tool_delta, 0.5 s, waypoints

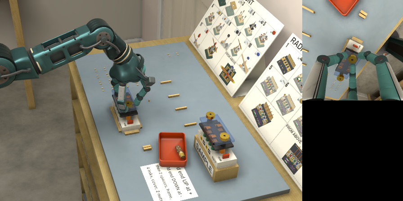R -51 796 1035, 0 100 0, -97 0 -24, 32, tips 0 -24 153, 21 12 152, -21 12 152. Base. Camera 1737, 1 61 80, 100 -2 0

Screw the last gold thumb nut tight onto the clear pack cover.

R500500500500500509473t500511497i489493497m511494497 B500500500
